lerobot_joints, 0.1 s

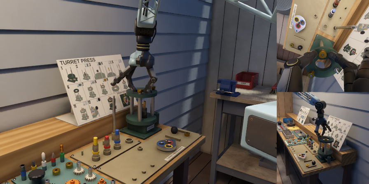R joints -31 59 -48 79 49 61 -73, 864 61 237, 4 4 -100, 69 73 5, 36, tips 0 -30 176, 30 125 157, 0 29 178, -30 125 157. Torso joints 695. Camera -99 604 488, 85 -47 -24, -48 -88 2
{"j1.pos": -30.9, "j2.pos": 59.0, "j3.pos": -48.2, "j4.pos": 79.0, "j5.pos": 49.3, "j6.pos": 61.4, "j7.pos": -72.8, "grip.pos": 23, "thumb_x.pos": 0.0, "thumb_y.pos": -30.5, "thumb_z.pos": 176.2, "index_x.pos": 30.3, "index_y.pos": 124.8, "index_z.pos": 156.7, "middle_x.pos": 0.0, "middle_y.pos": 28.5, "middle_z.pos": 178.0, "ring_x.pos": -30.3, "ring_y.pos": 124.9, "ring_z.pos": 156.6, "t1.pos": 695.4}

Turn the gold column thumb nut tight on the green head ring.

{"j1.pos": -28.0, "j2.pos": 57.3, "j3.pos": -43.3, "j4.pos": 78.1, "j5.pos": 44.8, "j6.pos": 60.8, "j7.pos": -92.5, "grip.pos": 24, "thumb_x.pos": 0.0, "thumb_y.pos": -31.1, "thumb_z.pos": 175.8, "index_x.pos": 30.3, "index_y.pos": 125.3, "index_z.pos": 156.2, "middle_x.pos": 0.0, "middle_y.pos": 28.7, "middle_z.pos": 178.6, "ring_x.pos": -30.3, "ring_y.pos": 125.3, "ring_z.pos": 156.2, "t1.pos": 695.4}
